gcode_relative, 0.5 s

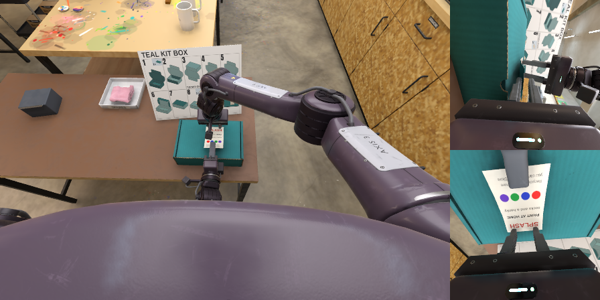R 554 68 94, 26 1 -97, -2 100 0, 34. L 450 67 102, 99 2 -11, 11 0 99, 14. Base. Camera 117 4 739, 45 2 -89, 5 -100 0

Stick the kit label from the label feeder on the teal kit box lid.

T2 G91 G1 X-34.6 Y-0.8 Z3.8
